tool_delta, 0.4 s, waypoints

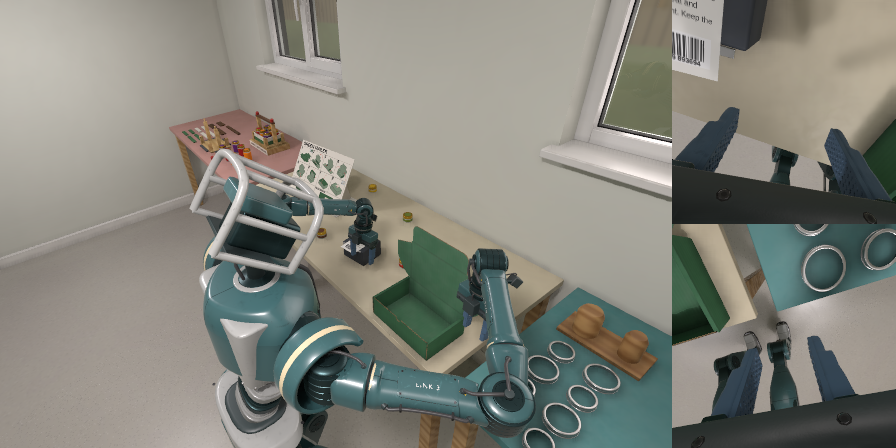R 287 771 653, -4 100 -2, 50 0 -87, 44. L 26 920 1158, -8 99 -7, 70 0 -71, 80. Base. Camera 1829, -5 55 83, 100 8 0

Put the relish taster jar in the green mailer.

R501500500500500500500 L519467499499507496500 B500500500
